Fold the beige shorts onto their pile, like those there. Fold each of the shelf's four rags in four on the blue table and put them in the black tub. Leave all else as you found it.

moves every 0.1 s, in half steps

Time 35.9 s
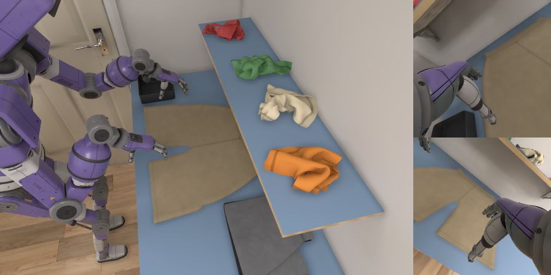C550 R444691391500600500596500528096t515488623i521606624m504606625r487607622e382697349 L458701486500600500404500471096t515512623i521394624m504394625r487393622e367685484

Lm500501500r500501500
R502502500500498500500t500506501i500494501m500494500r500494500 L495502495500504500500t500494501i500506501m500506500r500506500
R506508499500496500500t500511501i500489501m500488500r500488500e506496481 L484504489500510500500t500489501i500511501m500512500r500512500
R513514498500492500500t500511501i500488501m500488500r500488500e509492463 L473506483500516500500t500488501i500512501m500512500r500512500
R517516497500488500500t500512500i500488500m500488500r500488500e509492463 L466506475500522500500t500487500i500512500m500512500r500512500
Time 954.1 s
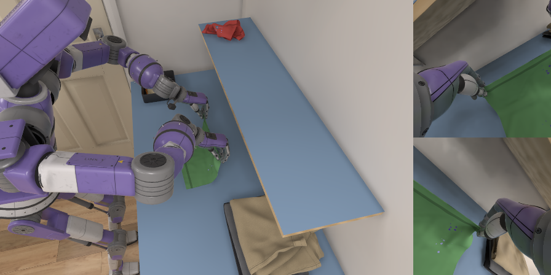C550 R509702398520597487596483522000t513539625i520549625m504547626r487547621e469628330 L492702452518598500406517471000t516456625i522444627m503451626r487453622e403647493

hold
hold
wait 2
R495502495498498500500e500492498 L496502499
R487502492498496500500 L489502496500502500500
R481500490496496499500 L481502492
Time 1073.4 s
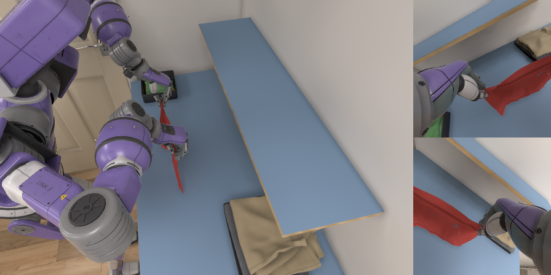C550 R473665377496600502595504530000t514542625i521552626m503550626r488547622e456605293 L456665433495598482405489471000t515459625i522449626m505452626r488453622e396585492

hold
R502506502 L502506500500500498500
R504514503500500498500 L504514503
R507522503501500496500 L506522503500500498500
R509526506501500496500 L509524506501500496500
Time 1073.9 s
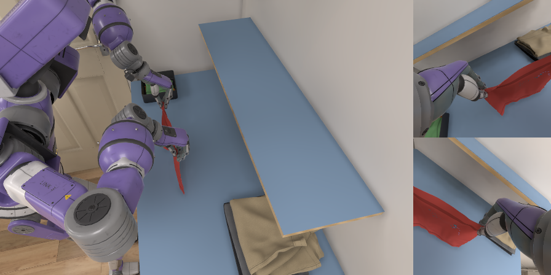C550 R474668377497600502596502530000t514542625i521552626m503550626r488547622e457607294 L457668433496598482405491471000t515459625i522449626m505452626r488453622e398587492

R515526509503500494500e507510507 L515526509501500494500
R519526510503500494500 L518526512501500492500
R522522512501500494500 L522522512503500493500
R526520513501500494500 L526518513503498493500
R528516513503500494500 L528516513501500492500
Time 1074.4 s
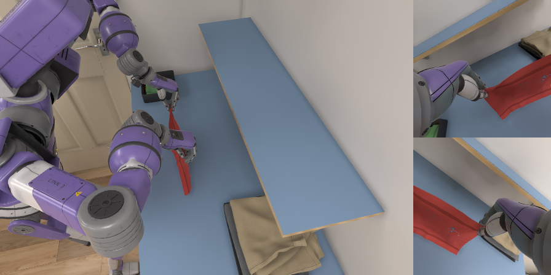C550 R480675381502600504595497530000t514542625i521552626m503550626r488547622e459610297 L464674436503599485405498470000t515459625i522449626m505452626r488453622e401591493

R530514514503500494500 L528516513501500492500
R528512515501500494500 L528512515501500492500
R528514515501500494500 L528512515503500494500
R528514515 L528514515503500494500
R528514513503500496500e506504511 L528516513501500492500
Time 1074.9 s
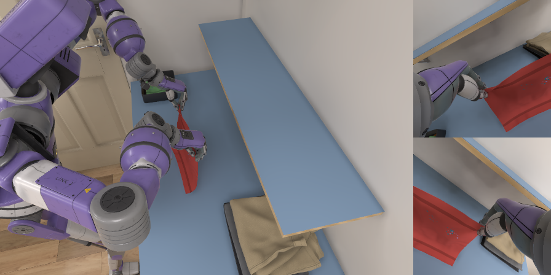C550 R488678385506600505595492529000t514542625i521552626m503550626r488547622e461613300 L472678440509599487405504471000t515459625i522449626m505452626r488453622e404595493

R528516513503500494500 L528516513501500492500
R526518515501500494500 L526518515501500494500
R524522513501500496500 L524520515501500496500
R524522513501500496500 L522520514501500494500
R522522512501500496500 L522522512
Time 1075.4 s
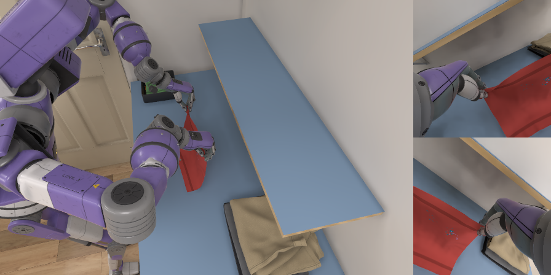C550 R495684388511599506595488529000t514542625i521552626m503550626r488547622e463617305 L479684444514598488405510471000t515459625i522449626m505452626r488453622e406599493

R522524514503500496500 L522524512501498496500
R522524514503500496500 L522524512503500494500
R522524512501500496500 L522524512503500494500
R522524512501500496500e507510518 L522526512501500496500
R520526512 L520526512501500496500
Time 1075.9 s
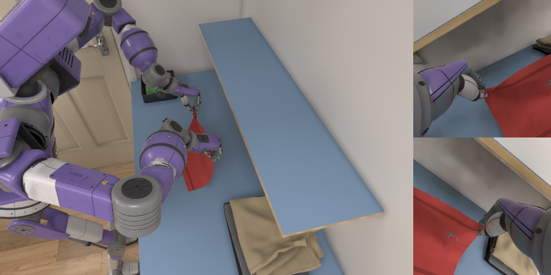C550 R501691392513599507594485529000t514542625i521552626m503550626r488547622e465621309 L485691448517598489405513471000t515459625i522449626m505452626r488453622e410605492

R521526510500500498500 L520526512501500496500
R521526510 L521524510501500496500
R521528510500500498500 L521528510
R519528510 L519528510500500498500
R517526509502500498500 L517526509501500496500
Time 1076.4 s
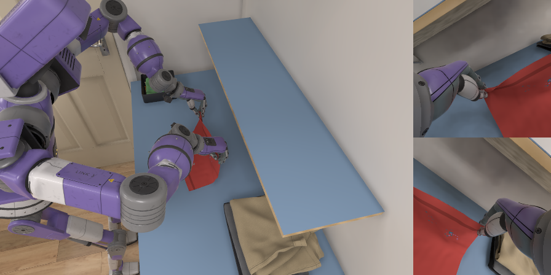C550 R507698395514599508594484530000t514542625i521552626m503550626r488547622e466626313 L490698450520598490406516471000t515459625i522449626m505452626r488453622e413611491

R515524507 L515524509
R513518505500500498500 L513520507
R509514504 L509514504
R506508503
L500502500
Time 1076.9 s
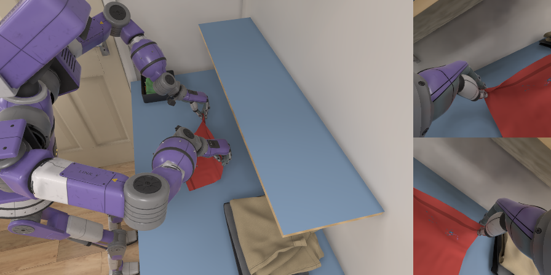C550 R510702396515598508594483529000t514542625i521552626m503550626r488547622e467629316 L493702452521597490406517471000t515459625i522449626m505452626r488453622e415614490

hold
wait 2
R496500497 L494500499
R494500497498496500500e500492498 L489500496502498500500
R491500496498494500500e500490498 L483500493
R489500494498494498500 L479500490502498500500
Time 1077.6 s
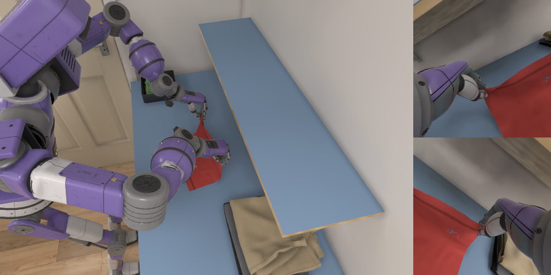C550 R508702395516598508593483532000t514542625i521552626m503550626r488547622e467628315 L490702451521597491406517470000t515459625i522449626m505452626r488453622e415614491

R487502492496492497500 L474502489502496500500
R485506493496492499500 L473502491504496501500
R483510493497496495500 L473502491
R481516492497498493500 L476504489
R481520494497500493500 L478512490
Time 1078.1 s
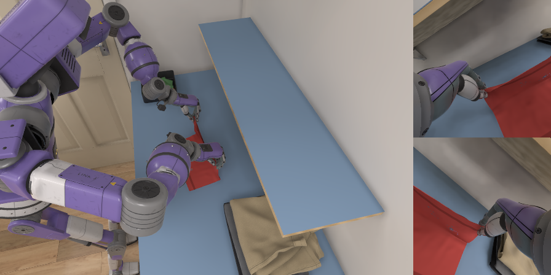C550 R504704393520598505591480537000t514542625i521552626m503550626r488547622e466630313 L483703448521598493407518469000t515459625i522449626m505452626r488453622e413615492

R481522494499502494500 L481518492502502500500
R483522495499502494500 L483522493
R485522493497500493500 L483524493500502500500
R483522495497500493500 L485524493500504500500
R483522495 L485524493
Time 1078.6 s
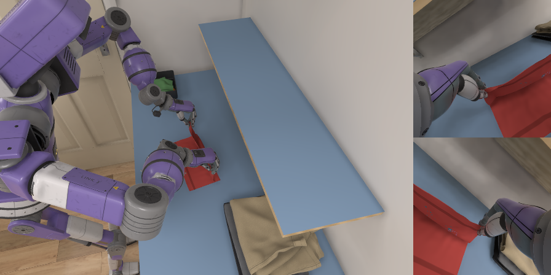C550 R499711391525597504590475536000t514542625i521552626m503550626r488547622e465635313 L478709446520598494406518471000t515459625i522449626m505452626r488453622e413620492

R483520493499502496500e497512504 L483524493500504500500e505508497
R483520493499502494500e497512504 L481522492e509500494
R483520495499500494500 L481520492500504500500e507504495
R481522494499500494500 L481522492500504502500
R481520492499500494500 L481522492500504502500
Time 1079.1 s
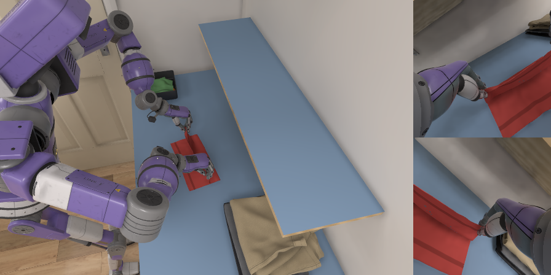C550 R494716390530595503589471536000t514542625i521552626m503550626r488547622e464640313 L473715444520598493405517474000t515459625i522449626m505452626r488453622e415622491

R483518493499502496500 L483522493500504500500
R483522493499502496500 L483522493498504500500
R483520495499500494500 L481522492e500514498
R481520494499500494500 L481522492498502500500e510508492
R483520493499502494500 L483522493498504500500e514504488
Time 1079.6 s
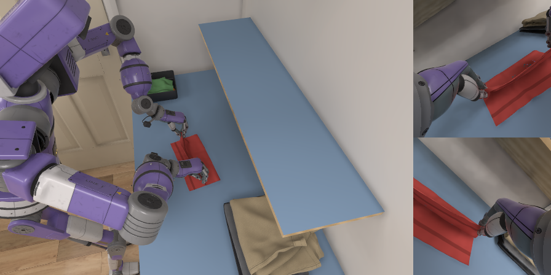C550 R490722388535594501587467535000t514542625i521552626m503550626r488547622e462645314 L468721442520598491404517477000t515459625i522449626m505452626r488453622e415626490

R483522493499502494500 L483522495500504500500e514504488
R485516495499500494500 L485518495500504500500e514502488
R487514495499500496500 L489516496e512502490
R493510497 L493510497e510500492
R496506497500500498500 Le507500495
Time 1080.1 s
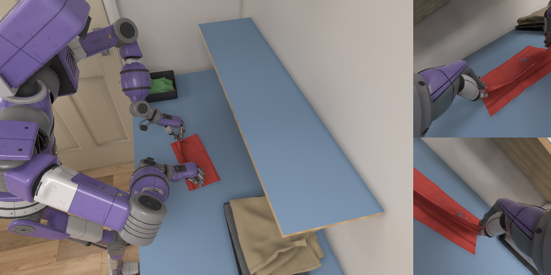C550 R487725386539592501586463535000t514542625i521552626m503550626r488547622e461650315 L465725440519598490404517479000t515459625i522449626m505452626r488453622e418626488

L498502500
hold
hold
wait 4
R500502500 L498502500
R498504500500500498500 L496504499e505500495
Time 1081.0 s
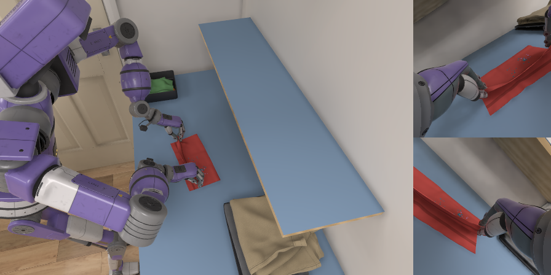C550 R486725386539592501586463535000t514542625i521552626m503550626r488547622e461650314 L465725440519598490404517479000t515459625i522449626m505452626r488453622e419627487

R494506499 L496506499e510498492
R494508497503500496500 L496508497e510500492
R494510497 L494510497e510502490
R493510497501500496500 L492510499e512500488
R492510499501500496500 L492510499e512500490
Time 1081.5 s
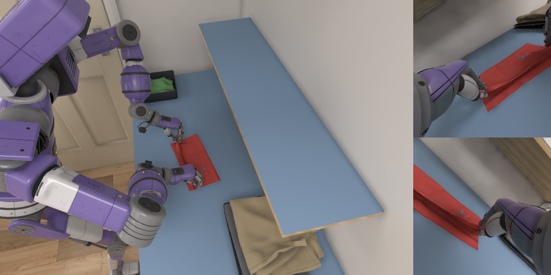C550 R485728386542591502585460535000t514542625i521552626m503550626r488547622e459652315 L463728440519598490404517479000t515459625i522449626m505452626r488453622e421627485

R492510499 L494508499e512500490
R496506499500500498500 L496506499e510500492
R496506497500500498500 L496504499e507500493
L498504500e505500495
Le500500498
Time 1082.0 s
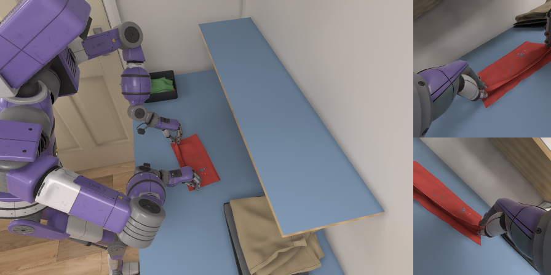C550 R484729385544590502584458534000t514542625i521552626m503550626r488547622e459655315 L462729440520598490404517479000t515459625i522449626m505452626r488453622e424627483

hold
hold
hold
R498498500t503515494i499489496m501497498r499501500 L498498500t501485494i498510496m500504497r499499500
R496496499t502505497i500498498m501504499r499507500 L494496499t501495497i498501498m499496498r499493500
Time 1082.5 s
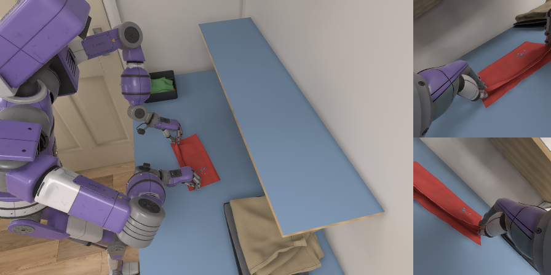C550 R484729385544590502584458534000t514541625i521551626m504550625r487548622e459654315 L462729440519598490404517479000t515459625i522449626m504452626r487452622e423627483

R496494499t501492499i500509500m501512500r500513500 L494494497t500507499i499490500m499487499r499483502
R494494497t501488500i500514501m500513500r500514500 L494494497t500513500i499488499m500487500r500487500
R494496497t502487500i500515500m500511501r501508499 L494496497t500514500i500487499m500485500r501492499
R494498497t500492500i500509499r500507500 L494498497t500508500i500493500m500492500r501495499
R493498497i500503499m500502500 L493498497m500496500
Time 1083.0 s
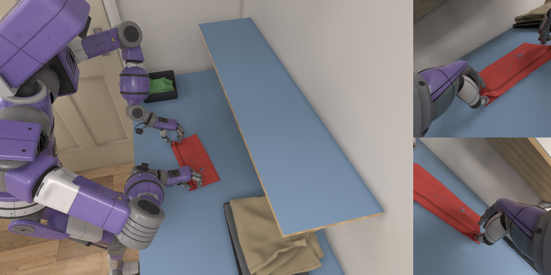C550 R482728385544590502584458534022t515528624i521566626m504565626r488564621e458654314 L460728439519598491404517479023t515472624i521434625m504434625r488436622e423626483

R491498496 L491498496r500497500
R491500496e502498500 L491500496
R489500496e502500500 L489500496
R487498495e500500498 L487498495e502500498
R487496493 L489494496
